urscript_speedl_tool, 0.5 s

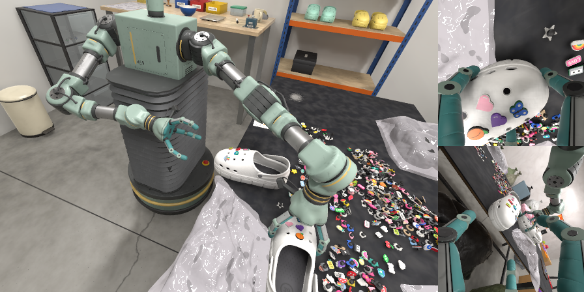R -60 492 614, 94 14 -32, -22 -50 -84, 120, tips 0 -74 146, 50 29 146, -63 37 146. L 250 543 301, -2 100 -5, 37 6 93, 114, tips 0 62 147, 58 -33 148, -58 -33 148. Camera 583, 5 64 77, 100 -7 0

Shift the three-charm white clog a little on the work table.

speedl(in_tool([0.000, 0.000, 0.000, 0.00, 0.00, 0.00]), a=5) # right
rq_move(39) # right
set_thumb([0.000, 0.000, 0.000]) # right
set_index([0.000, 0.000, 0.000]) # right
set_middle([0.000, 0.000, 0.000]) # right
speedl(in_tool([0.012, 0.000, -0.044, 0.00, 0.01, 0.02]), a=5) # left
rq_move(76) # left
set_thumb([0.000, 0.000, 0.000]) # left
set_index([0.000, 0.000, 0.000]) # left
set_middle([0.000, 0.000, 0.000]) # left
